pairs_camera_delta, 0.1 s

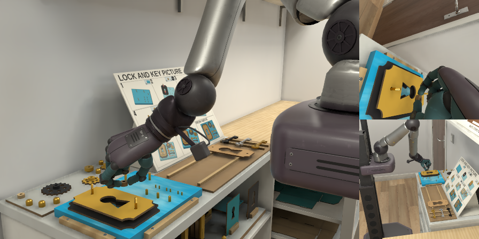R -115 132 691, -23 75 62, -89 10 -45, 4, tips 18 33 107, 18 59 108, 7 44 65, -10 42 58, -22 41 53. Base. Camera 346, 0 -98 -22

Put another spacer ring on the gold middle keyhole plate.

position x=+24 y=+6 z=-27 rotation rx=+0.0 ry=+0.6 rz=+0.2 grip=-4 thumb thumb_x=+0 thumb_y=+4 thumb_z=-2 index index_x=+1 index_y=-5 index_z=-2 middle middle_x=+0 middle_y=+0 middle_z=+0 ring ring_x=+0 ring_y=+0 ring_z=-1 little little_x=+0 little_y=+0 little_z=+0
